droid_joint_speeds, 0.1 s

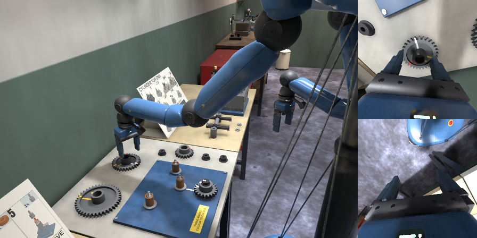R joints 0 -29 138 0 -109 0, 251 -214 108, 0 0 -100, 0 100 0, 94. L joints 19 34 59 1 -90 -19, 613 397 72, 6 -1 -100, -1 100 -1, 70. Torso joints 756. Base. Camera -303 866 697, 70 -57 -43, -65 -76 -4

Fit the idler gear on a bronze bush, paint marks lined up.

[0.00, 0.00, 0.00, 0.00, 0.00, 0.00, 0.00, 0.01, 0.24, -0.52, -0.02, 0.34, 0.16, 0.25, 0.000, 0.000, 0.000, 0.00]
